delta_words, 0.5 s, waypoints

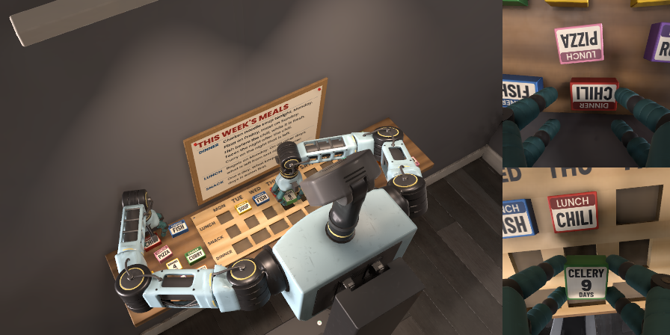R 94 1398 866, 4 100 -4, 91 -2 41, 36, tips 19 -26 130, 19 26 131, -19 26 131, -19 -26 131. L -368 1402 725, 0 100 2, -86 1 -51, 54, tips 19 35 131, 19 -35 131, -19 -35 131, -19 35 131. Base. Camera 1461, -2 82 58, 100 3 0

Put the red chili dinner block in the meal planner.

R left 6 down 9 near 4 ccw 5 tipleft 1 close 15t500515495i500476491m500476491r500524491 L left 11 down 14 near 4 tipleft 1 open 1t500500500i500500500m500500500r500499500 B500500500
